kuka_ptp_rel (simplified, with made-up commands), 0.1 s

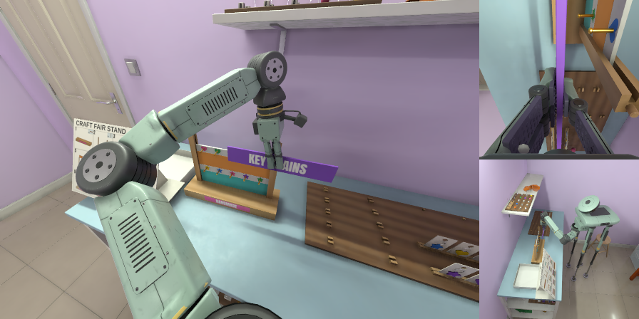R joints -51 108 61 103 55 103 42, 633 -84 266, -5 -21 -98, 96 -29 1, 5. Torso joints 608. Base. Head 3 36. Camera 244 4 554, 81 4 -59, 5 -100 0

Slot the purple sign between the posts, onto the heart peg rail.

PTP_REL {A1 -1.56, A2 -0.01, A3 -0.98, A4 -2.92, A5 0.25, A6 2.70, A7 3.41}
GRIP(0.0)
